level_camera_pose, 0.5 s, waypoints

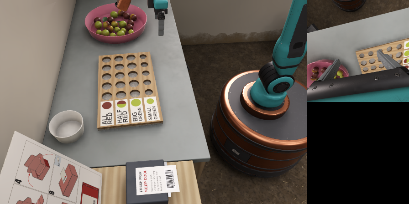R 25 547 867, 0 100 -1, 10 -1 -100, 110. Camera 721, 0 77 64, 100 0 0
R506637467500600499510499400110

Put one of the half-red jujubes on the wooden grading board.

R476638514500600500514500401110
